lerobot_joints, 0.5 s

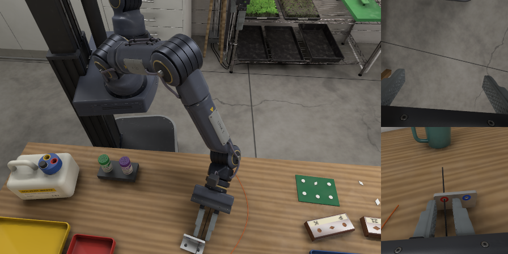R joints 40 49 -10 88 -99 62 -33, 297 -708 826, -37 -82 -43, -91 41 0, 22. L joints -40 42 -8 67 -11 83 36, 485 -33 1065, 0 0 -100, 0 100 0, 110. Torso joints 491. Camera 250 -915 1562, 5 62 -79, 100 -8 0
{"right_j1.pos": 40.3, "right_j2.pos": 48.9, "right_j3.pos": -10.2, "right_j4.pos": 88.0, "right_j5.pos": -99.3, "right_j6.pos": 62.4, "right_j7.pos": -32.9, "right_grip.pos": 20, "left_j1.pos": -40.0, "left_j2.pos": 41.9, "left_j3.pos": -7.9, "left_j4.pos": 67.1, "left_j5.pos": -11.5, "left_j6.pos": 82.7, "left_j7.pos": 36.3, "left_grip.pos": 100, "t1.pos": 491.1}

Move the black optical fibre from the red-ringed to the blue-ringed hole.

{"right_j1.pos": 40.2, "right_j2.pos": 48.7, "right_j3.pos": -10.2, "right_j4.pos": 88.3, "right_j5.pos": -99.3, "right_j6.pos": 62.6, "right_j7.pos": -32.7, "right_grip.pos": 0, "left_j1.pos": -40.0, "left_j2.pos": 41.9, "left_j3.pos": -7.9, "left_j4.pos": 67.1, "left_j5.pos": -11.4, "left_j6.pos": 82.7, "left_j7.pos": 36.3, "left_grip.pos": 100, "t1.pos": 491.1}
